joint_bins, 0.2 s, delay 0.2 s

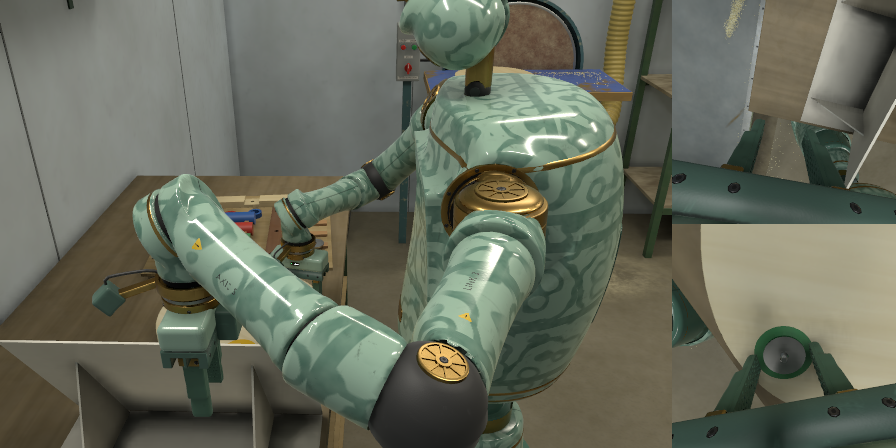R joints 34 40 -55 119 91 -124 28, 346 -182 41, 0 1 -100, 97 -23 -1, 57. L joints 92 75 -73 117 144 -130 90, 380 371 297, -1 0 -100, 1 -100 0, 44. Torso joints 392. Base. Camera 194 898 769, 6 -89 -45, -100 -6 -2

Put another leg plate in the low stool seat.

136 132 126 134 141 122 137 131 128 128 128 128 128 128 128 102 128 128 128 128
